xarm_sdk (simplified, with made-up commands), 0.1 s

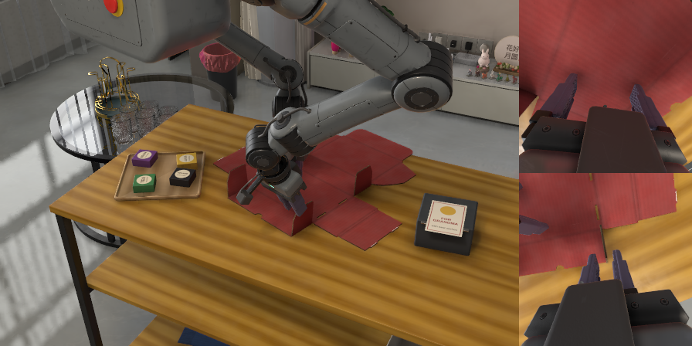R 244 -125 86, 42 -3 -91, -6 -100 0, 24. L 379 12 24, 0 0 -100, -95 -32 0, 84. Base. Camera -628 -902 933, 59 60 -54, 69 -72 -4
right.set_servo_cartesian([244.1, -125.3, 85.8, 179.9, -24.9, -3.2])
right.set_gripper_position(217)
left.set_servo_cartesian([378.9, 11.8, 23.6, 179.9, 0.1, -71.4])
left.set_gripper_position(756)
base.move(0.0, 0.0, 0.0)

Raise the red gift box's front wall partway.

right.set_servo_cartesian([247.7, -125.5, 77.8, 179.9, -25.0, -3.2])
left.set_servo_cartesian([378.9, 11.8, 19.5, 179.9, 0.1, -71.2])
